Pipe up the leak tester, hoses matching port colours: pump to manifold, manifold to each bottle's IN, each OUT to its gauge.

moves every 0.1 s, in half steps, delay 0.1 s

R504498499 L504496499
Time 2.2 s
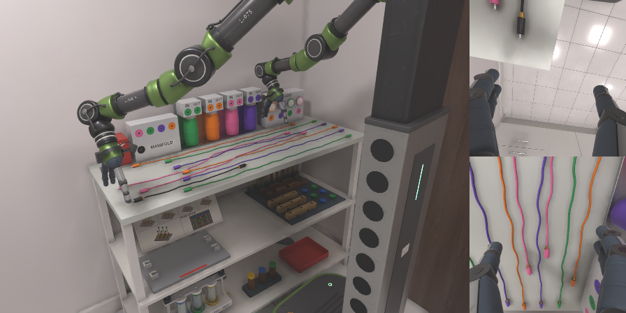C524 R545623642500600500436500577126t500425646i512574647m488574647e586537592 L406623473500600500563500423126t500575645i512426647m488426647e474534478

hold
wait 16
Rt500501500i500499500m500499500 L507498502t500499500i500501500m500501500
R511502503502494501500t500509500i500491500m500491500 L517502512500506502500t500491500i500509500m500509500
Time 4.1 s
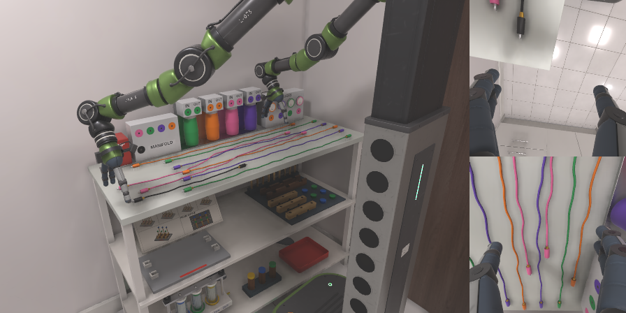C524 R545623642500600500436500577126t500425646i512573647m488573647e586537593 L406623473500600500563500423126t500575645i512426647m488426647e474534478

R519508510502486501500t500512500i500488500m500488500 L535508526500514502500t500488500i500512500m500512500
R535514518505478503500t500511500i500489500m500489500 L560512545502526501500t500489500i500511500m500511500
R547518525507470502500t500510499i500490499m500490499 L583514562504534501500t500489500i500511500m500511500
R562520528509462504500t500511500i500489500m500489500 L602514572507540502500t500489500i500511500m500511500
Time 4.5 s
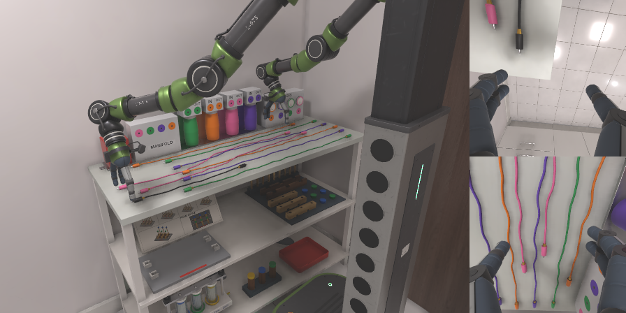C524 R550625645499600502428497569104t500439646i512560647m488560647e589539592 L414626480500600501553501415105t500562646i512440647m488440647e487545480

R569520530511458503500t500511500i500489500m500489500 L611512576507544502500t500489500i500511500m500511500
R577518526512458505500t500512500i500488500m500488500 L617508572507546502500t500489500i500511500m500511500
R580516524512458505500t500511498i500489497m500489497 L620504569509546502500t500489498i500511497m500511497
R585514520510456508500t500511493i500489492m500489492 L623498563511546501500t500489494i500511493m500511493
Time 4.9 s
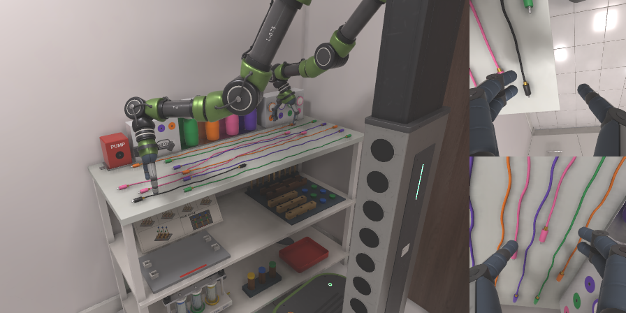C524 R562629650494600508413491548076t500452645i512546646m488546646e598547586 L434628494499600506528506404078t500548646i512453646m488453646e511558481

R591510517510456508500t500512487i500488486m500488486 L624492560513546501500t500488489i500512488m500512488
R596506511510456508500t500512486i500488487m500488487 L624488554514544499500t500488485i500512486m500512486
R600502504512458507500t500511490i500489491m500489491 L626484551514544499500t500489489i500511490m500511490
R604496497510458508500t500511495i500489496m500489496 L628480545516544498500t500489494i500511495m500511495
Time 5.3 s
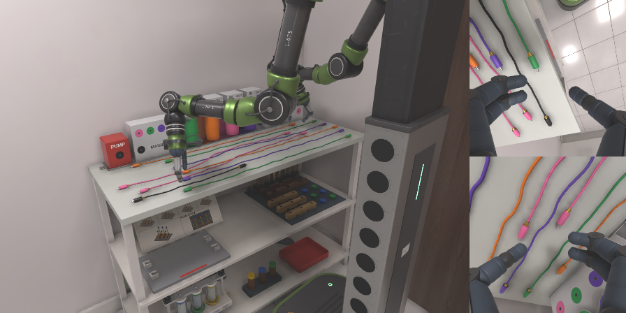C524 R578630653486598511404484523046t500467631i512531632m488531632e610555576 L456626504501599513501513401047t500533632i512469632m488469632e533563476

R609494492510458508500t500510498i500490498m500490498 L629476538516544496500t500490498i500510499m500510499
R614488484510456508500t500506499i500494499m500494499 L629472532517542496500t500494499i500505499m500505499
R616486478510456508500t500506500i500495500m500495500 L628468528519542493500t500494500i500505500m500505500
R616480469510456506500t500501500i500499500m500499500 L629466522519540493500t500499500i500501500m500501500
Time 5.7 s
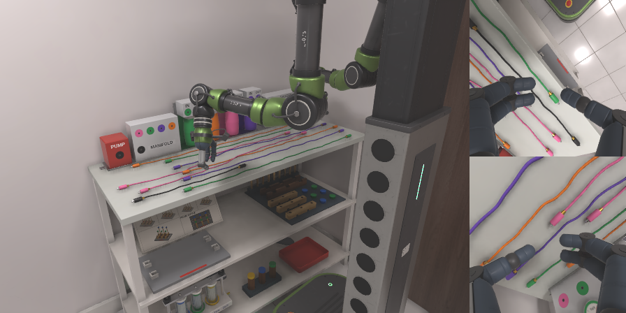C524 R598629651478597512402478496028t500476630i512522630m488522630e621561562 L479621511508597521475523406030t500524630i512477631m488477631e550564466

R616478461509456504500t500508496i500495498m500495498 L628464518518540491500t500492496i500506498m500506498
R614474453509456502500t500503500i500498500m500498500 L629462514518540489500t500497500i500503500m500503500
R610474446510456500500t500509496i500494498m500494498 L628460508519540487500t500491495i500506497m500506497
R603472442510456498500t500499502i500500501m500500501 L629458503519540487500t500501502i500501501m500501501
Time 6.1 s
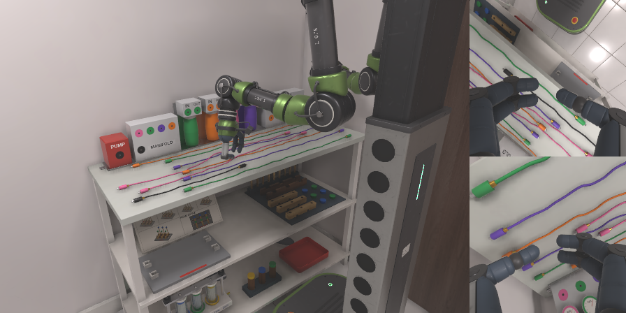C524 R618625644473596510408477469019t500482628i512518630m488518630e628564547 L502614514519594528455534418020t500518628i512482630m488482630e562560453

R596472437511456495500i500500501m500500501 L627458498519538485500
R588472437511458495500 L628458493519538485500
R579476437513458493500 L627456489518538483500
R569478438515458492500 L627456487518538481500
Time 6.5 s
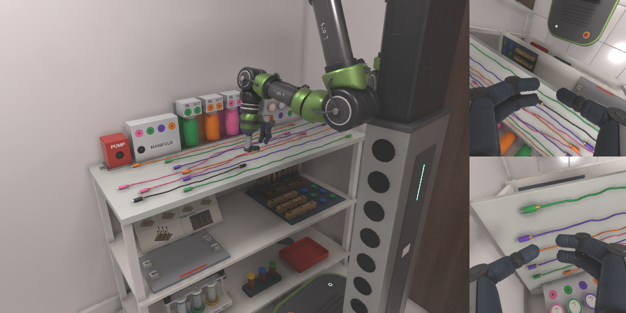C524 R634620633472596509419482444021t500481630i512518631m488518631e628563532 L525607514534588532440547435021t500520630i512482631m488482631e568554438

R559482440515458492500 L624458484518538479500
R545484448513462493500 L615462482516534480500
R535488458511466493500 L602468481514530480500
R522494472509474496500 L579476485508524484500
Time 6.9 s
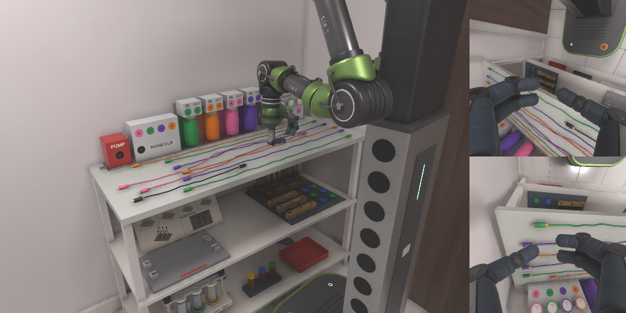C524 R643617624474596511434490425021t500480630i512518631m488518631e623562521 L546600511550581531434559453021t500520630i512482631m488482631e564548423

R512498483505482497500 L555484489505518488500
L530490495
hold
R500500500500498500500
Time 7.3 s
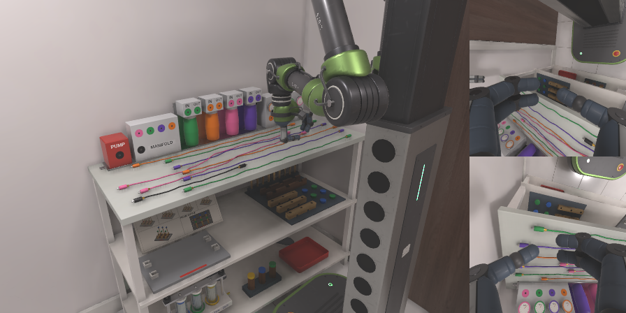C524 R645617621474596511440493420021t500480630i512518631m488518631e621561520 L554597509556577529434563460021t500520630i512482631m488482631e560546418

hold
hold
hold
B500500501
B501503507
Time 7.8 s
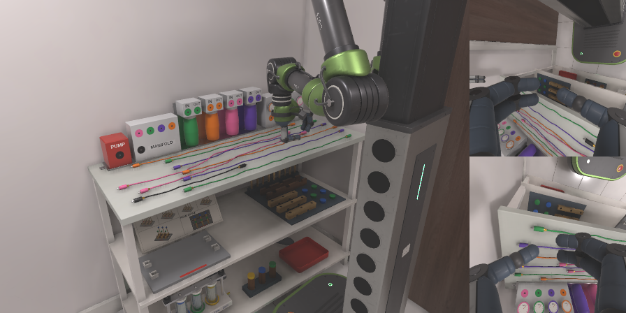C524 R645617621474596511441493420021t500480630i512518631m488518631e621561520 L554597509556577529434563460021t500520630i512482631m488482631e560546418

B503509520
B506515535
R495498497 B508521548
L491502496501500498500 B510526558
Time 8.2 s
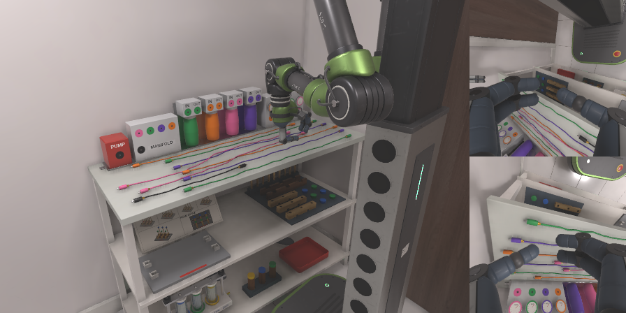C524 R632617623473596509447493416021t500480630i512518631m488518631e613561519 L549597505554578533437563455021t500520630i512482631m488482631e562546413

B511530567
B511532573
B511533576
B511532576
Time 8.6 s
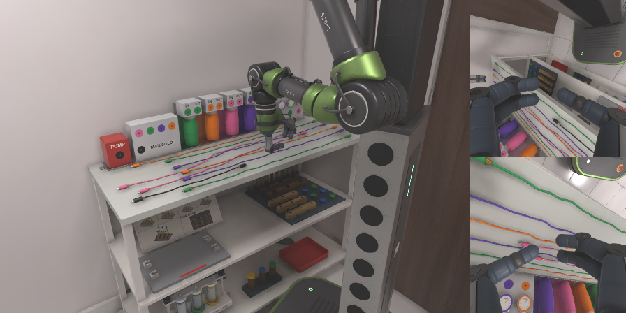C524 R591617622472596504464493407021t500480630i512518631m488518631e593561517 L534597489547577543447564444021t500520630i512482631m488482631e566546402

B511531572
B510528566
B509525557
B507519545
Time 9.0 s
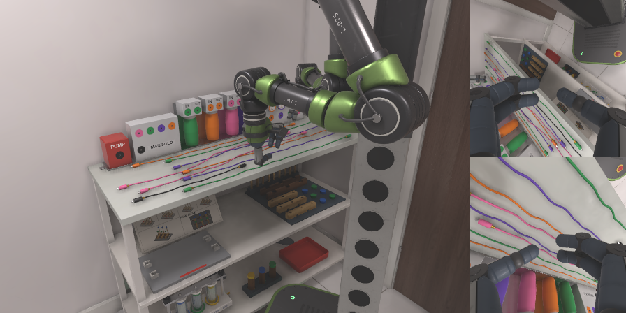C524 R552617612472596498484493401021t500480630i512518631m488518631e577561510 L523597471537577552460564434021t500520630i512482631m488482631e572546393

B505514532
B503507517
B503503509
B506502513
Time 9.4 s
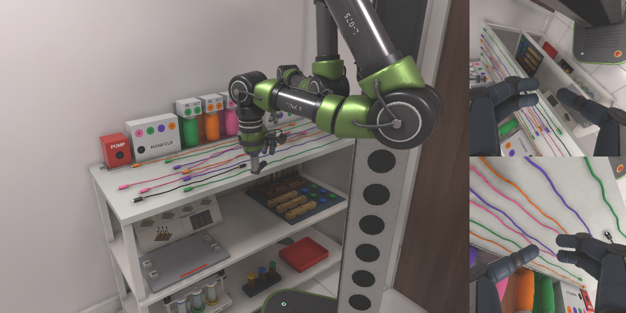C524 R537616606473596496492494401021t500480630i512518631m488518631e571561508 L520597462533577555465564431021t500520630i512482631m488482631e574546390

B511505527
B517509541
B523513553
B527516563
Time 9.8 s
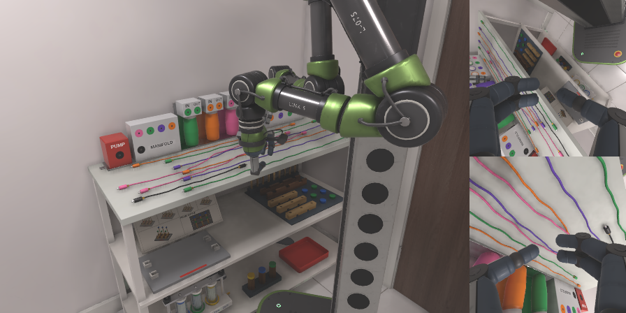C524 R521617603472596493501493400021t500480630i512518631m488518631e560561507 L516597459527577557471563428021t500520630i512482631m488482631e576546390

B530517571
B531518576
B532518577
B531518575
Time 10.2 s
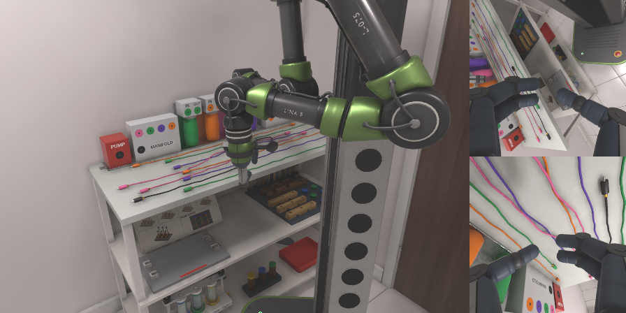C524 R479617586475596488522493403021t500480630i512518631m488518631e538561501 L505597444515577562487564424021t500520630i512482631m488482631e579546390

B529517570
B525515563
B521512552
B517509540
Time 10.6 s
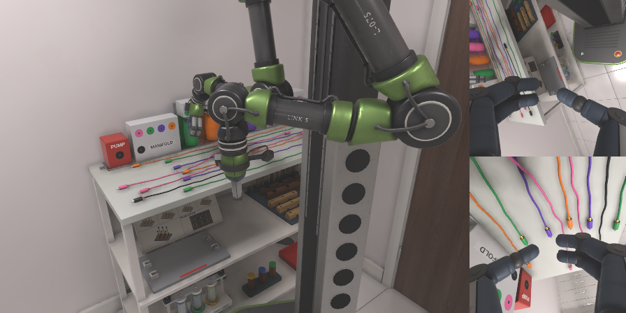C524 R445617563478596483541493409021t500480630i512518631m488518631e521561492 L498597429503577564502564423021t500520630i512482631m488482631e581546391

L505498505 B511506526
B505502512
hold
hold
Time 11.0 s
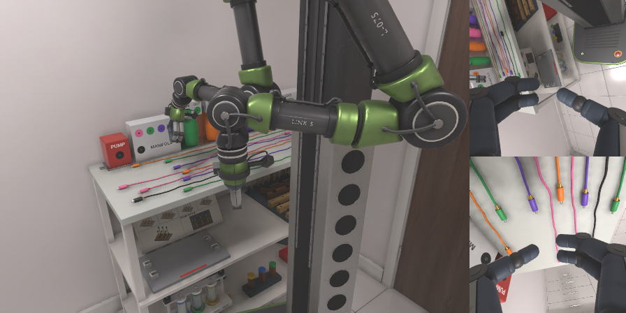C524 R435617554479596482547493412021t500480630i512518631m488518631e517561489 L497597423498577564507564424021t500520630i512482631m488482631e582545390

hold
hold
hold
R492504510
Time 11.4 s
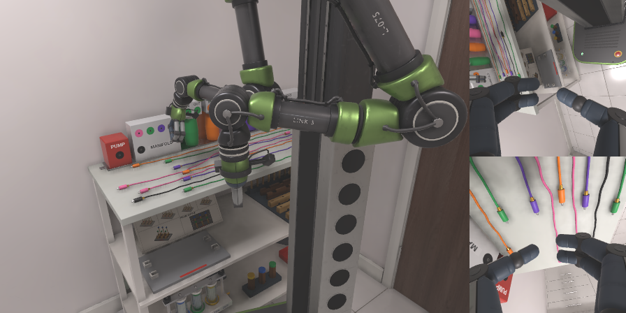C524 R436617555479596481546493412021t500480630i512518631m488518631e517561489 L497597424498577564507564423021t500520630i512482631m488482631e582546391

R486512526
R475524549502500501500
R466534564
R461548576505500503500
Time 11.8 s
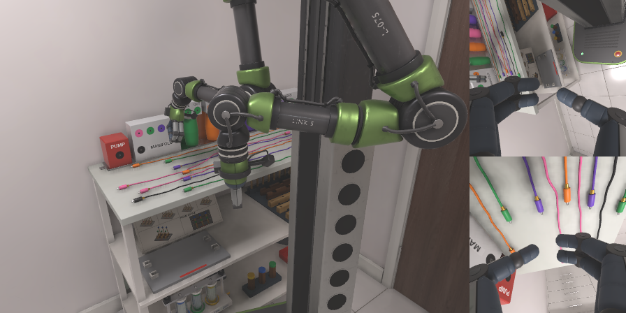C524 R433619560479596482546494412021t500480630i512518631m488518631e511563494 L497597424498577564507564423021t500520630i512482631m488482631e582546391

R459558578
R465564568
R472562552
R483550533
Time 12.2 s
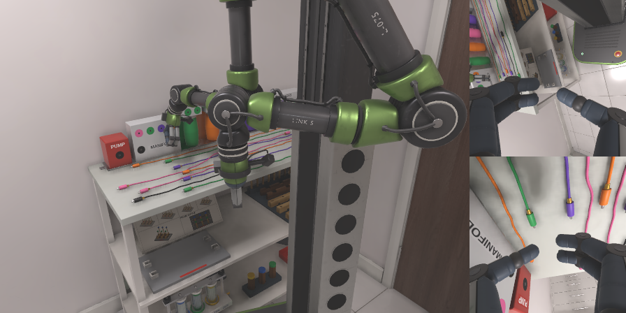C524 R426630573478596483547495412021t500480630i512518631m488518631e502564503 L497597424498577564507564423021t500520630i512482631m488482631e582546391

R492536516502500501500
R498520507
hold
hold
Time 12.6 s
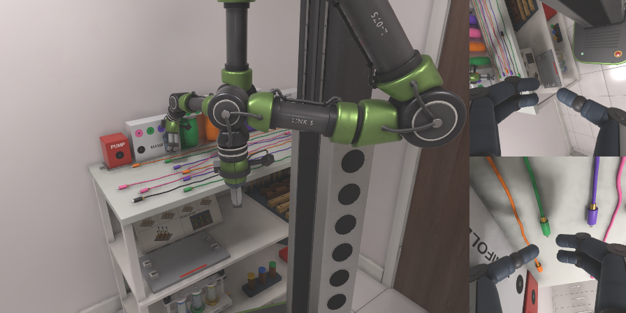C524 R424636577477596484547496412021t500480630i512518631m488518631e500564506 L497597424498577564507564423021t500520630i512482631m488482631e582546391

hold
R502516500500498500500
R502532500500496500500
R500546500500494500500
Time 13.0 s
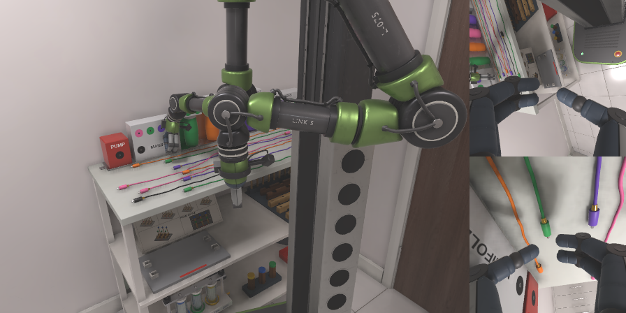C524 R424638577477596484547496412021t500480630i512518631m488518631e500564506 L497597424498577564507564423021t500520630i512482631m488482631e582546391

R500548500500494500500
R500544500
R502536500
R502528500
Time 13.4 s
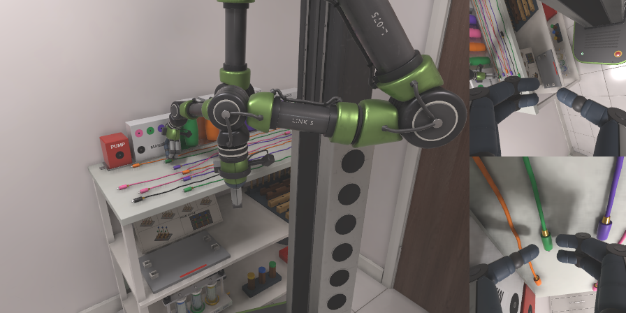C524 R424646577478596483550496413021t500480630i512518631m488518631e498564508 L497597424498577564507564423021t500520630i512482631m488482631e582546391

R500522500
hold
hold
hold
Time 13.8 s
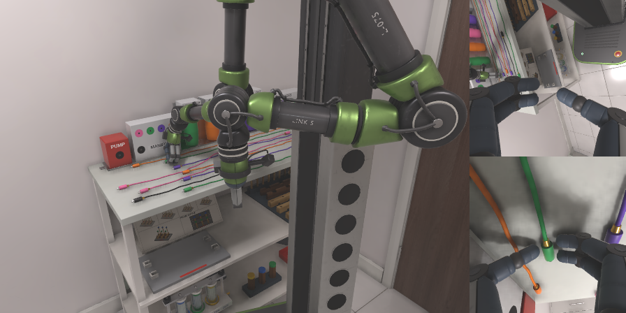C524 R424649577478596483550497413020t500481629i512518630m488518631e497564509 L497597424498577564507564423021t500520630i512482631m488482631e582546391

hold
R502504500t500503501i500497501m500496500
R502502500t500504501i500496501m500495500
Rm500495500
R501502498t500505500i500496501m500495500
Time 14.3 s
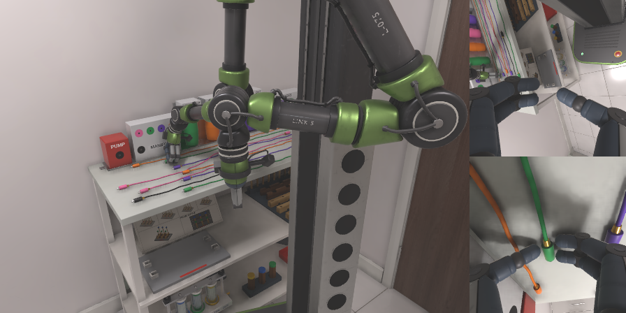C524 R424649577478596484550497413014t500484629i512516630m488515631e497564509 L497597424498577564507564423021t500520630i512482631m488482631e582546391

Rt500505500i500496501m500495500
Rt500500499i500496501m500500499
Rt500499500i500495500m500500499
R501500498t500504498i500498499m500496498
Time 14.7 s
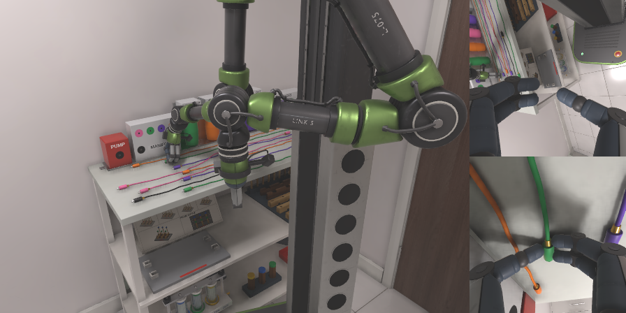C524 R424649577478596483550497413010t500486630i512512630m488513631e497564509 L497597424498577564507564423021t500520630i512482631m488482631e582546391

R503484497500502500500t500511494i500495497m500491496
R507466496500506500500t500517489i500492495m500488494
R517446494502518500500t500513492i500492495m500490494
R528438489502528500500t500510494m500490494
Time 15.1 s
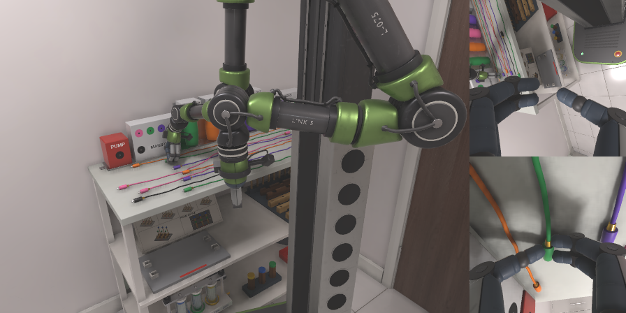C524 R425645577477596484548497412005t500490627i512513631m488513631e499564506 L497597424499577564507564423021t500520630i512482631m488482631e582546391

R536438487502536500500t500508496
R542442488500542500500t500509495m500489494
R543446491500544500500t500510494i500490494m500488493
R545450497500546500500t500512492i500488493m500486492
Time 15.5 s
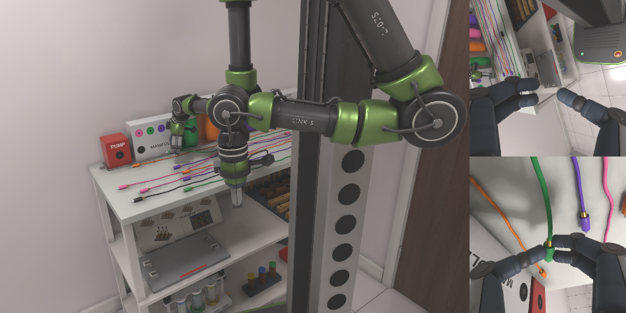C524 R431635575475596490527497404005t500490627i512513631m488513631e506563499 L497597424498577564507564423021t500520630i512482631m488482631e582546391

R546452503501544498500
R547452507501544498500
R549448515501544498500
R551444522500544498500
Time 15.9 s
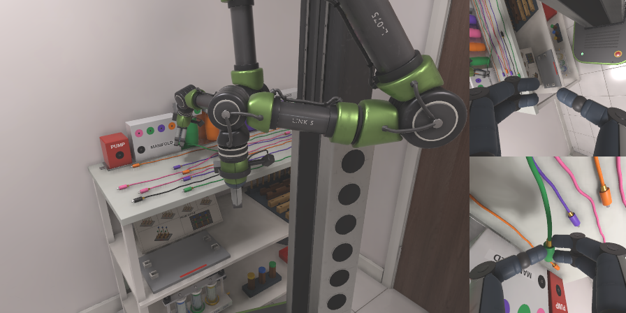C524 R439626575474596498500498400005t500491626i512513631m488513631e510563494 L497597424498577564507564423021t500520630i512482631m488482631e582546391

R554438536499544496500
R558432550497544497500
R559430566499544496500
R561432573499544496500
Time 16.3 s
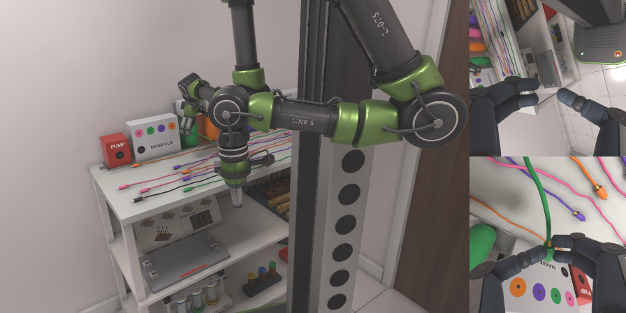C524 R449615582475597504473497404005t500491626i512513631m488513631e508563494 L497597424498577564507564423021t500520630i512482631m488482631e582546391

R559444574499544494500
R556456567501544496500
R547472558501546496500
R539484548501544496500
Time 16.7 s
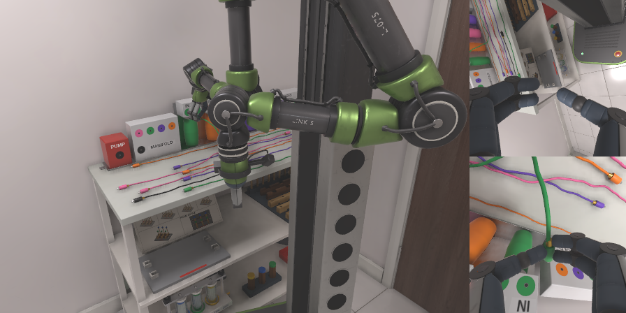C524 R459605595479597510448498414005t500491626i512513631m488513631e503564501 L497597424498577564507564423021t500520630i512482631m488482631e582546391

R525494543501540496500
R513500536501536496500
R503504530501528498500
R497504523501518498500
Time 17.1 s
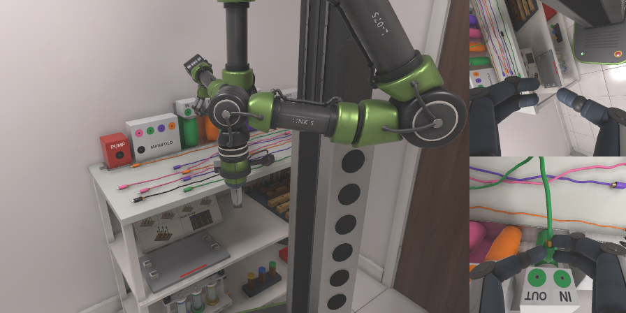C524 R464604603484598515429499430005t500491626i512513631m488513631e499564507 L497597424498577564507564423021t500520630i512482631m488482631e582546391

R495504514
R497502505500504498500
R500500500500502500500
hold
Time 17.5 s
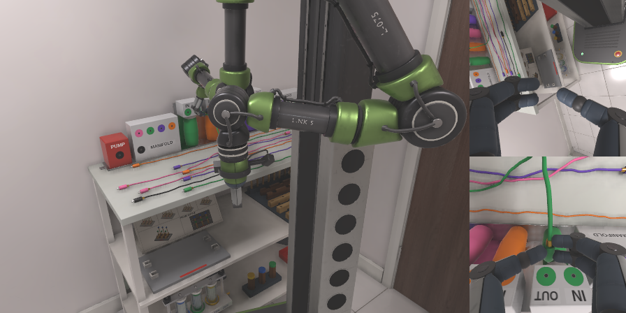C524 R463605605486598516425500434005t500491626i512513631m488513631e498564510 L497597424498577564507564423021t500520630i512482631m488482631e582546391

hold
hold
hold
R492498510
R485498522502502501500
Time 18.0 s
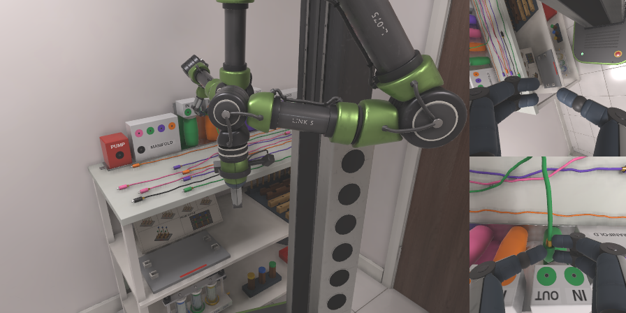C524 R463605605486598517425500434005t500491626i512513631m488513631e498564510 L497597424498577564507564423021t500520630i512482631m488482631e582546391

R479498532
R481500531502502501500
R484498527
R488498519
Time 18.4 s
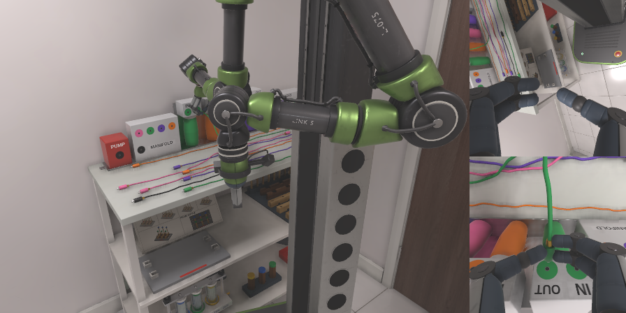C524 R460605611485597518424500435005t500491626i512513631m488513631e495563515 L497597424498577564507564423021t500520630i512482631m488482631e582546391

R490498517
R489498515
R488498517
R485498522
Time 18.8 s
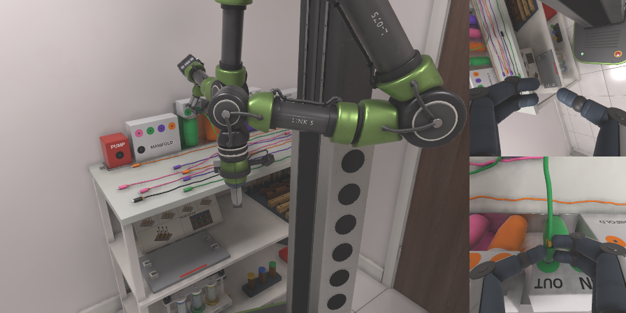C524 R458605614485597518424500435005t500491626i512513631m488513631e494563518 L497597424498577564507564423021t500520630i512482631m488482631e582546391

R479498532
R476498537
R476498535
R481498525
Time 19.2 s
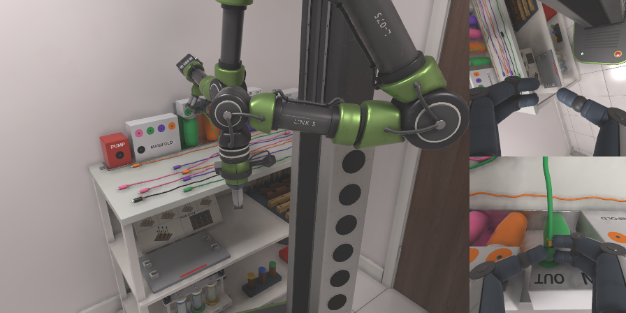C524 R457605616486598517424500435005t500491626i512513631m488513631e492562521 L498597423498577564507564424021t500520630i512482631m488482631e582546390

R489498515
R497498503
R502498493
R507498488
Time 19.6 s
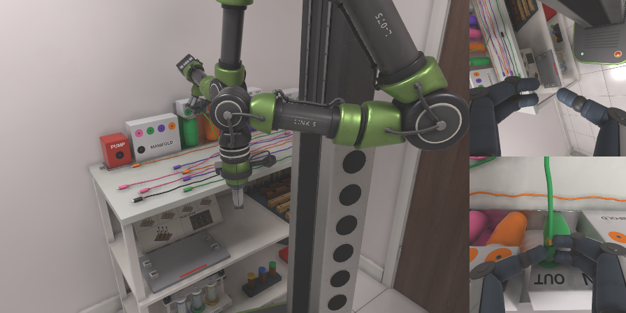C524 R457605616485597518424500435005t500491626i512513631m488513631e493563519 L497597424498577564507564423021t500520630i512482631m488482631e582546390

R507498488
Rt500511494i500489493m500487492
Rt500511493i500488493m500486492
Rt500512493
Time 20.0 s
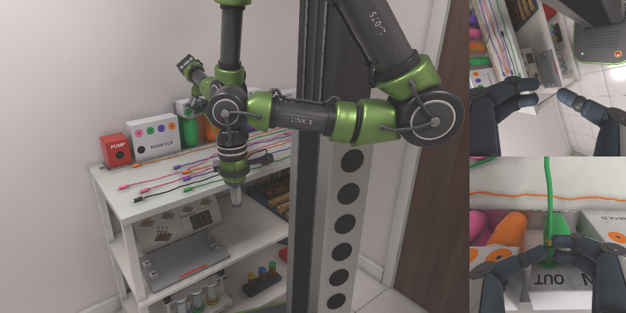C524 R457605615485597518424500435005t500491626i512513631m488513631e493563518 L497597425499577564507564423021t500520630i512482631m488482631e582546391

hold
R504498493m500486491
R497500505
R489500515
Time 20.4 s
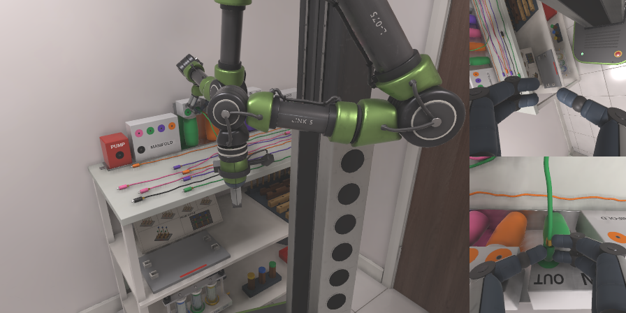C524 R457605615485597518424500435005t500491626i512513631m488513632e493563519 L497597424499577564507564423021t500520630i512482631m488482631e582546391

R488498517
hold
R494498508
R500498500
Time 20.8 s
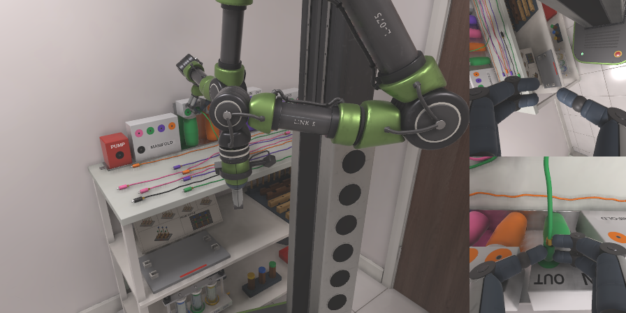C524 R457605616485597518424500435005t500491626i512513631m488513632e492562520 L498597423498577564507564424021t500520630i512482631m488482631e582546390

R501498498
hold
hold
hold
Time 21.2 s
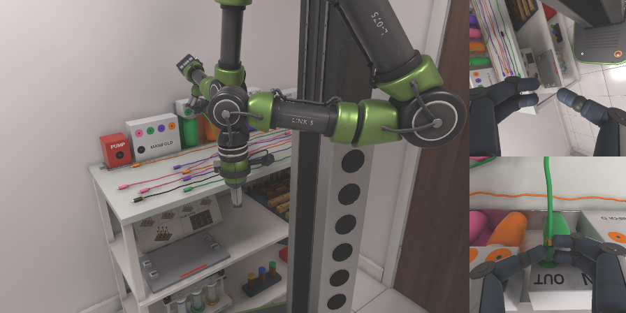C524 R457605615485597518424500435005t500491626i512513631m488513632e493563519 L497597424498577564507564423021t500520630i512482631m488482631e582546391

hold
Rt500507496i500492495m500490494
Rt500498501i500500498m500499497
Rt500491503i500505500m500505499
Rt500489503i500506499m500506499
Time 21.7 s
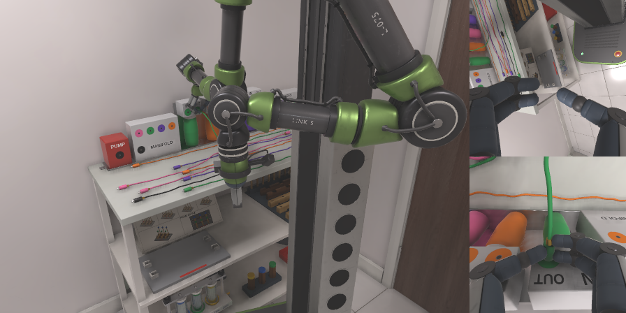C524 R457605615485597518424500435007t500490627i512514631m488513631e493563519 L497597424498577564507564423021t500520630i512482631m488482631e582546391

Rt500489503i500506500m500506500
Rt500495501i500503500m500503500
Rt500499500
R501496496t500501500
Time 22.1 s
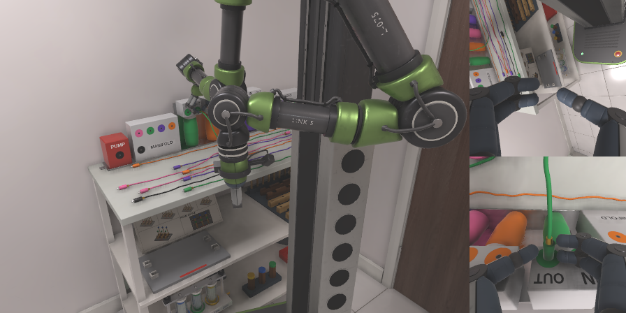C524 R457605616485597518424500435023t500479630i512519630m488519630e493563519 L497597424498577564507564423021t500520630i512482631m488482631e582546391

R501484489
R500470482
R490466467500500502500
R476472452
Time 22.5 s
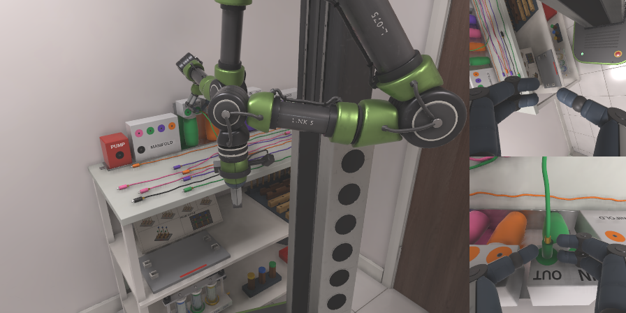C524 R456602614485597518424500435022t500480629i512519630m488519630e493563518 L497597424498577564507564423021t500520630i512482631m488482631e582546391

R455488435
R435506421500498502500
R421526412
R413538412
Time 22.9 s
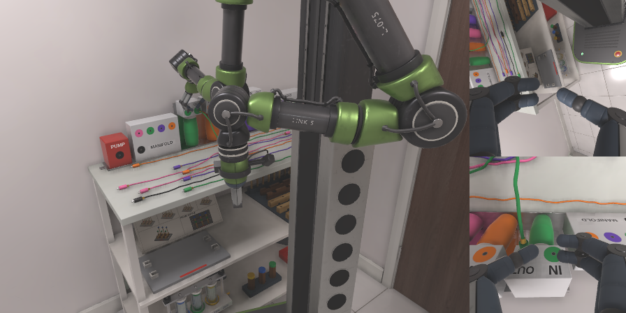C524 R448600602484597519424500435022t500480629i512519630m488519630e495563512 L497597424498577564507564423021t500520630i512482631m488482631e582546391

R409546413499498502500
R408550418
R406552420499498502500
R403552425501498504500
